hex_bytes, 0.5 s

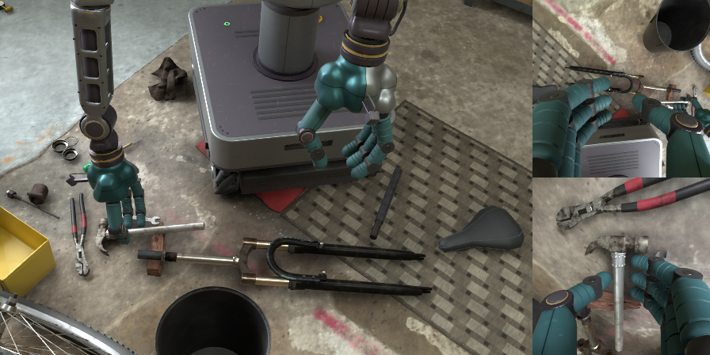R -303 1364 945, 12 96 -24, -2 25 97, 38, tips 0 -34 232, 37 30 234, 0 31 235, -37 32 235. L 209 876 804, -4 98 -18, -99 -6 -13, 42, tips 0 37 232, 37 -33 234, 0 -33 234, -37 -33 234. Camera 1402, 5 76 65, 100 -7 0

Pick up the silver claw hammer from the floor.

7F87FB80B8007FF7FEDEA80084E7FF8007D07FA80079D7FA80079E7F78007FA8008008007FECB1800800800800800800800800800800800800
